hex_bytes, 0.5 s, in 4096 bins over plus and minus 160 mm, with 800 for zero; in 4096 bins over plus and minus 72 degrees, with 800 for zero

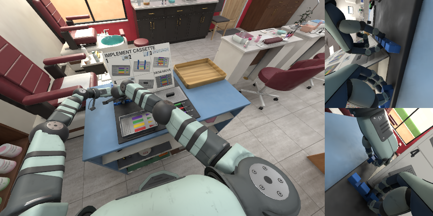R -260 562 466, -1 100 -1, -32 0 95, 8, tips 13 30 104, 20 51 105, 6 51 105, -8 34 53. L -349 563 526, -4 81 59, -94 17 -29, 8, tips 13 -30 104, 20 -50 105, 6 -51 105, -8 -34 54. Base. Camera 595, 0 81 59, 100 0 0

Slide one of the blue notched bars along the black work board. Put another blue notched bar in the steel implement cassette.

7AC7595CE817803745FFF8008008008077F18048008008008008017DC8907F2798800800800FFF80180C80A8008008008008008008007FF7D8800800800
